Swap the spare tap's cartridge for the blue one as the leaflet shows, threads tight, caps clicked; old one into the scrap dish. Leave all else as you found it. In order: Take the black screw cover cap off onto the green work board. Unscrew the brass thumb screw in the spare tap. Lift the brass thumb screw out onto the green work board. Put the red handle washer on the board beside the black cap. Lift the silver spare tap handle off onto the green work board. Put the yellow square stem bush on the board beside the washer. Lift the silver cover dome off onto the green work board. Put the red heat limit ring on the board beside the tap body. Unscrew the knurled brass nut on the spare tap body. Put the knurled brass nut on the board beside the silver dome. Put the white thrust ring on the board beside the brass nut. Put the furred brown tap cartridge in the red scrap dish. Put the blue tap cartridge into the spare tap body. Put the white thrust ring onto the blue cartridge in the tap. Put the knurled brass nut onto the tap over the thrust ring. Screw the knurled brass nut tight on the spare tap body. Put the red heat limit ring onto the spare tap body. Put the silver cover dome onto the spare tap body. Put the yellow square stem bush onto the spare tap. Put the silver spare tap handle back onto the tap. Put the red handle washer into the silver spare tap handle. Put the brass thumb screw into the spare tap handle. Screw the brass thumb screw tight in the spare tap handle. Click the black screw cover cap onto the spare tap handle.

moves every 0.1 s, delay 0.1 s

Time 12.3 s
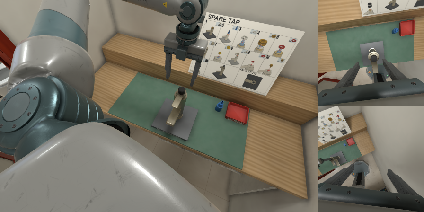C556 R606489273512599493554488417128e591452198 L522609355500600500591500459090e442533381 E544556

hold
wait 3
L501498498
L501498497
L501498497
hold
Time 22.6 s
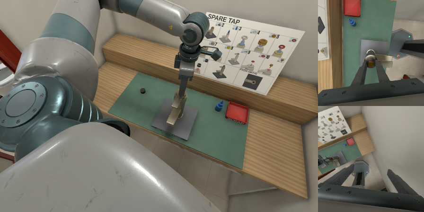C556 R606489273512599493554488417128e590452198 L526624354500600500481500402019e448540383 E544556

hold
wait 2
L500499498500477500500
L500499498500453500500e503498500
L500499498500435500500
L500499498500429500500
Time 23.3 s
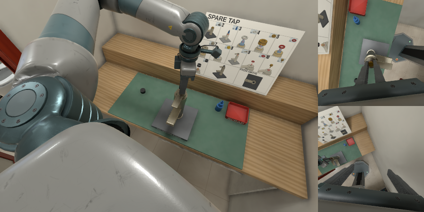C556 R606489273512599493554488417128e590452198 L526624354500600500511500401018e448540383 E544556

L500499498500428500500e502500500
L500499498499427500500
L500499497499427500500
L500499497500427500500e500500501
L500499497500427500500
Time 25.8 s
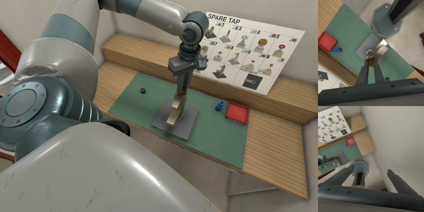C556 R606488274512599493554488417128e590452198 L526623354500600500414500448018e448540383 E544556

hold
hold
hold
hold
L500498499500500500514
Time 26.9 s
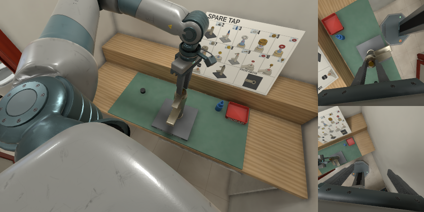C556 R606489273512599493554488417128e590452198 L526623354500600500432500426032e448541383 E544556

L499499498500566500500e502499500
L499499498501571500500
L500499499501573500500
L500499499500573500500e503499500
L500499499500573500500
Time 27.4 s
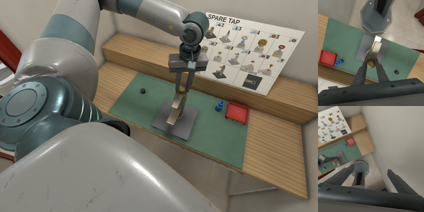C556 R606489273512599493554488417128e591452198 L526623354500600500400500504032e448541383 E544556

L500499498500573500500e502498500
L500499498500574499500
L500499498500574499500e500499500
L500499499500574500500
L500499499500573500500
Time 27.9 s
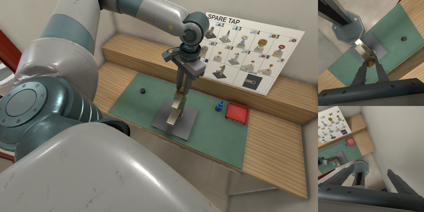C556 R606489273512599493554488417128e590452198 L526624354500600500455500589032e448541383 E544556

L500499499500573500500e501498500
L500499498500573500500
L499499498500574500500
L500498498500574500500e502500500
L500499499500574500500
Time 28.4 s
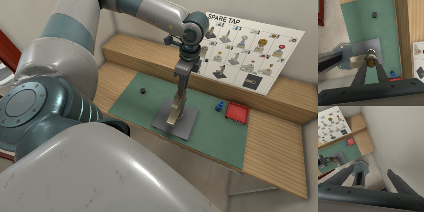C556 R606489273512599493554488417128e590452198 L526623354500600500556500583032e448540383 E544556

L500499499500574500500e502499500
L500499499500573500500
L500499499500573500500e502498500
L500499499500573500500
L500499498500574500500
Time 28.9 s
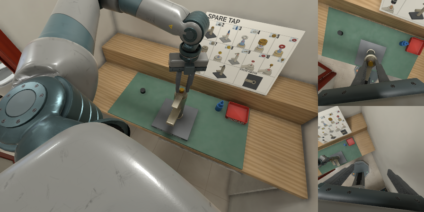C556 R606488273512599493554488417128e590452198 L526623354500600500600500492032e448540383 E544556

L499499498500569500500e502498500
L499499498500548500500
L500498499500525500468
hold
hold
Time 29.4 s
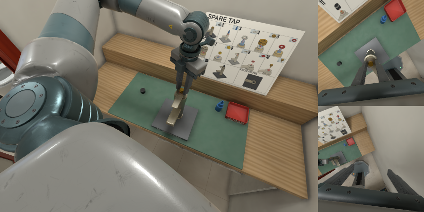C556 R606489273512599493554488417128e590452198 L526623354500600500561500421026e448539383 E544556

L500499498
L500499498500495500500
L500499498500474500500
L500499498500452500500
L500499498500435500500
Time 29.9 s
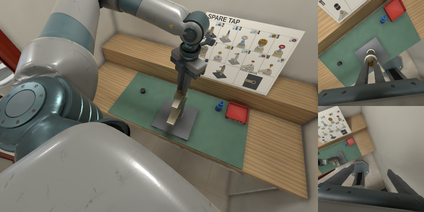C556 R606489273512599493554488417128e590452198 L526623354500600500566500425017e448539383 E544556

L500499498501429500500e500500501
L500499498501427500500
L500499498500427500500
L500499498500426500500e502499500
L501499498500426500500
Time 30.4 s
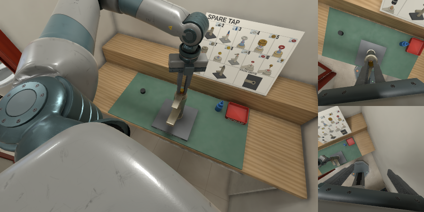C556 R606489273512599493554488417128e591452198 L526624354500600500599500513017e448541383 E544556

L501499498500426500500
L501499498500426500500e502501500
L501499498500426500500
L501499498500427500500e502498500
L501499498500427500500
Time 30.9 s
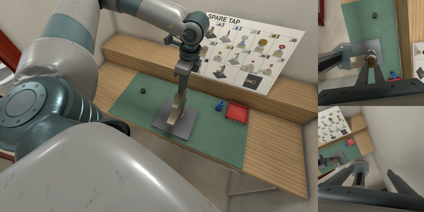C556 R606489274512599493554488417128e591452198 L526623354500600500536500593017e448540383 E544556

L501499498500426500500
L501499498500426500500e499501501
L501499498500426500500
L501499498500426500500
L501498498500426500500e501500500
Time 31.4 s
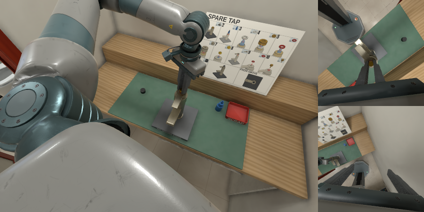C556 R606489273512599493554488417128e591452198 L526623354500600500436500577017e448540383 E544556

L501498498501426500500
L501498498501427500500
L501498498501427500500e500499501
L501498498500427500500
L501498498500430500500
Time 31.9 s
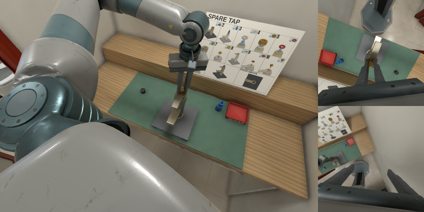C556 R606489273512599493554488417128e591452198 L526623354500600500402500482017e448540383 E544556

L501498498500450500500e502499500
L501498498500472500500
hold
hold
hold
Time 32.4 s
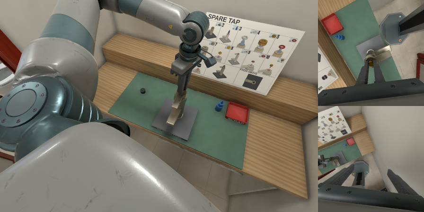C556 R606489273512599493554488417128e591452198 L526623354500600500433500425017e448540383 E544556

hold
L501498498500501500515
hold
hold
L500499499
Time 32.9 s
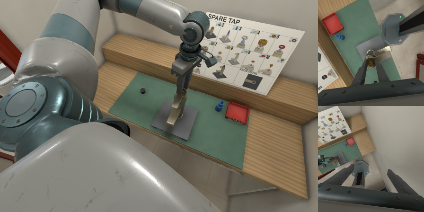C556 R606489273512599493554488417128e591452198 L526623354500600500434500425032e448540383 E544556

L499499499500512500500
L499500499500534500500
L499499499500554500500e501500500
L500499499500566500500
L500499499500569500500
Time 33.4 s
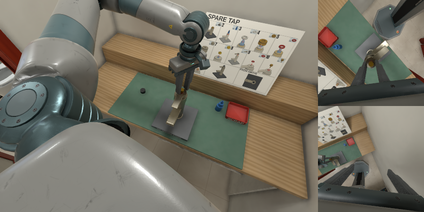C556 R606489273512599493554488417128e590452198 L526623354500600500406500466032e448540383 E544556

L500499498500571500500e502499500
L500499498500571500500
L500499498500571499500
L500499498500571499500e500499500
L499499499500571500500
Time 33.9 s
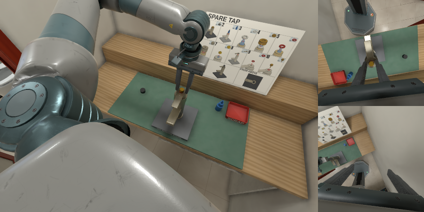C556 R606488273512599493554488417128e590452198 L526622354500600500416500555032e448540383 E544556

L499499499500571500500
L500499499500571500500e503500500
L500499499500571500500
L500499498500571499500
L500499498500571499500e500500500
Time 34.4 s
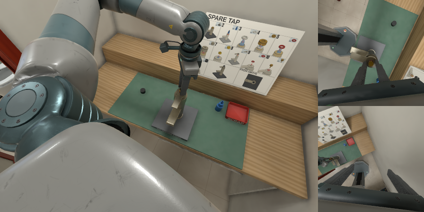C556 R606489273512599493554488417128e590452198 L526623354500600500503500600032e448540383 E544556

L500499498500571500500
L500499499500571500500e503497500
L500499499500570500500
L500499499500570500500
L500498499500571500500e502498500
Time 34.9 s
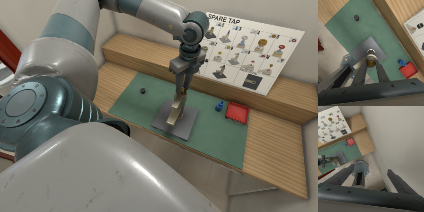C556 R606489273512599493554488417128e590452198 L526623354500600500587500549032e448540383 E544556

L500499498500571500500
L500499498500571500500
L499499498500571500500e502499500
L499499499500571500500
L500499499500559500500
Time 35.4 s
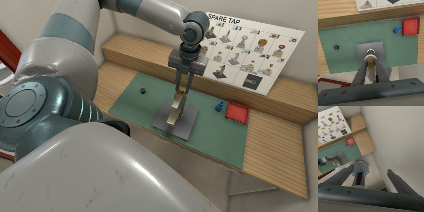C556 R606489273512599493554488417128e590452198 L526623354500600500587500451032e448540383 E544556

L500499499500537500500
L500499498500517500468
hold
hold
hold
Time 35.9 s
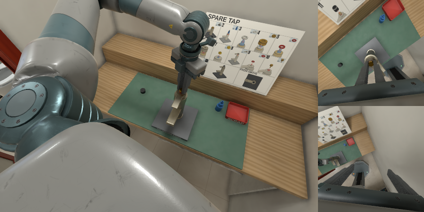C556 R606489273512599493554488417128e590452198 L526623354500600500559500419018e448540383 E544556

L500499498500487500500
L500499498500464500500e501499500
L500499498500443500500
L500499498501432500500
L500499498501428500500e502500500
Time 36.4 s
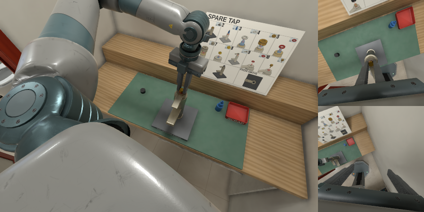C556 R606489273512599493554488417128e590452198 L526623354500600500587500450018e448540383 E544556

L500499498500427500500
L500499498500426500500
L501499498500426500500e503498500
L501499498500426500500
L501499498500427500500
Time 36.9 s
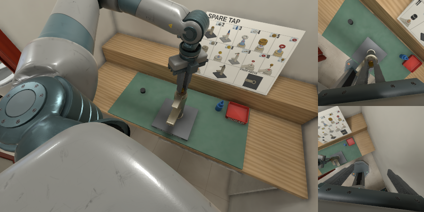C556 R606488273512599493554488417128e590452198 L526623354500600500586500551018e448540383 E544556

L501499498500427500500
L501499498500426500500e502499500
L501499498500426500500
L501498498500426500500
L501498498500426500500
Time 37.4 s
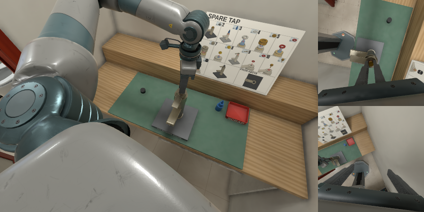C556 R606488273512599493554488417128e591452198 L526622354500600500497500600018e448539383 E544556

L501498498500426500500e502499500
L501498498500426500500
L501498498500427500500
L501498498500427500500
L501498498500426500500e503499500
